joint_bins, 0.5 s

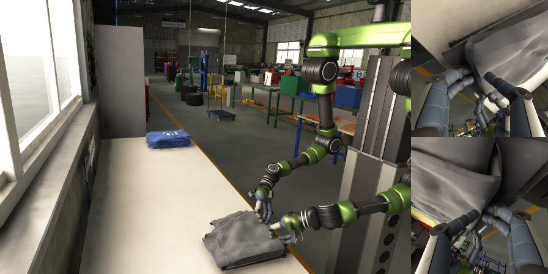R joints -4 -25 101 70 -34 119, 390 -80 62, 23 47 -85, -85 -33 -41, 4, tips 0 -9 140, 12 13 143, -12 12 143. L joints -14 -23 100 64 -25 129, 395 40 61, 23 -47 -85, 85 -33 41, 18, tips 0 18 144, 12 -18 145, -12 -17 145. Torso joints 758. Base. Camera 978 823 746, -31 -91 -28, -95 32 3

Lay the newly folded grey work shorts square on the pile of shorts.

128 128 127 128 128 128 31 128 119 133 128 134 131 128 135 131 128 128 128 128 128 128 51 128 138 132 128 121 131 128 121 131 128 128 128 128
